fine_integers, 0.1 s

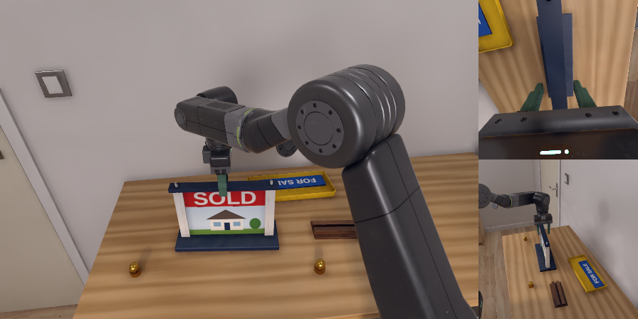R 580 329 203, 0 0 -100, -100 3 0, 55. Camera -43 293 682, 84 -1 -54, -3 -100 -3
58047,32897,20337,-21821,22594,14,5505

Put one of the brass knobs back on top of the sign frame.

57915,33210,23177,-21867,22544,13,5505
